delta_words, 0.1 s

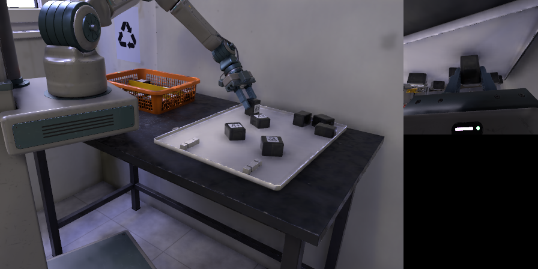R 184 333 1096, 44 72 -54, 77 0 64, 37. Base. Camera 379, 1 38 92, 100 -3 0

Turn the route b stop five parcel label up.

R down 6 tipnear 1 ccw 1 close 4 B500500500
